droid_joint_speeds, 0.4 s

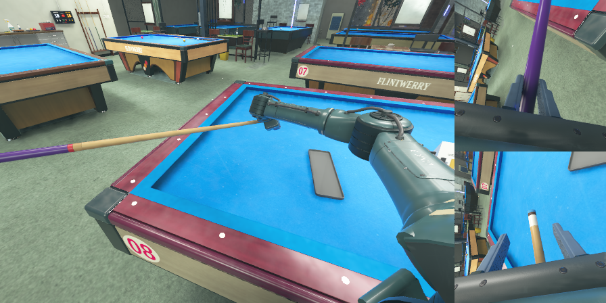R joints 83 45 -90 65 29 -73 -35, 673 -493 214, 50 -68 -53, -70 5 -72, 72. L joints 99 55 -114 49 -9 50 -156, 671 411 275, 68 -61 -42, -48 6 -87, 23. Torso joints 373. Base. Head -24 36. Camera 110 -35 556, 74 -33 -59, -41 -91 0

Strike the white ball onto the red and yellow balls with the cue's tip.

[-0.02, 0.03, 0.00, 0.04, -0.01, -0.01, 0.02, 0.69, 0.00, 0.00, 0.00, -0.01, 0.00, 0.01, 0.00, 1.00, 0.000, 0.000, 0.000, 0.000, 0.00, 0.00]
